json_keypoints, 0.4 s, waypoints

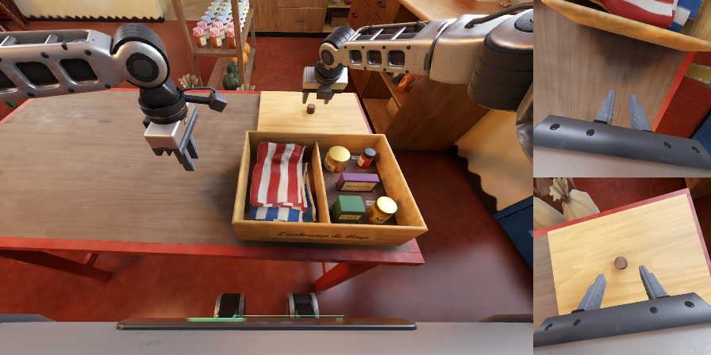R 680 -156 886, 47 -2 -88, -4 -100 0, 59. L 395 165 922, 0 0 -100, -100 4 0, 25. Base. Head 0 54. Camera 113 0 1249, 58 0 -81, 0 -100 0
{"right": {"points": [623.7, -153.4, 991.6, 681.7, -116.4, 885.7, 678.4, -195.0, 885.7]}, "left": {"points": [395.0, 165.2, 1042.1, 373.0, 166.0, 922.1, 417.5, 164.2, 922.2]}, "base": [0.0, 0.0, 0.000], "head": [0.000, 0.948]}

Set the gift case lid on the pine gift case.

{"right": {"points": [634.7, -153.8, 973.4, 692.2, -118.3, 867.5, 689.7, -192.9, 867.4]}, "left": {"points": [395.1, 165.1, 1041.8, 373.0, 166.0, 921.8, 417.5, 164.1, 921.8]}, "head": [0.001, 0.946]}
